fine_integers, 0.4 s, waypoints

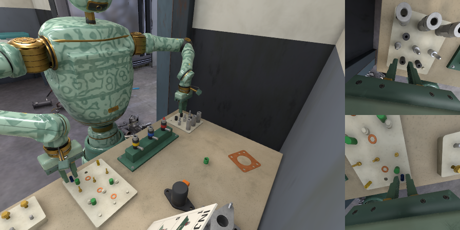R 347 -314 39, 0 0 -100, 0 -100 0, 19. L 368 314 55, 1 1 -100, 1 -100 -1, 27. Base. Camera 843 -406 543, -52 68 -52, 77 63 6
34735,-31404,3876,-31415,14,61,1853,36848,31419,5452,-31359,-120,-89,2663,0,0,0

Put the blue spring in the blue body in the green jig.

34800,-31308,3923,-31414,12,44,0,36852,31427,5444,-31360,-122,-87,2663,6,8,0
